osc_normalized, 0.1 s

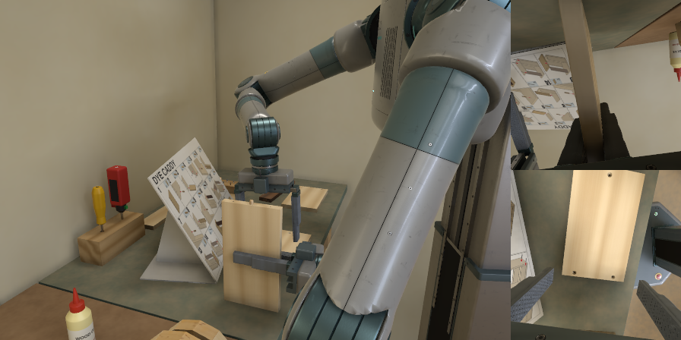R 350 -91 96, -8 2 -100, -96 27 8, 128. L 404 62 119, 96 -27 0, 27 96 0, 15. Base. Camera 318 789 538, 7 -95 -30, -100 -8 0

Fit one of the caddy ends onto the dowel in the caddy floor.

[0.003, 0.003, -0.007, 0.000, 0.000, 0.000, -1.00, 0.000, 0.000, 0.000, 0.000, 0.000, 0.000, 1.00, 0.000, 0.000, 0.000]
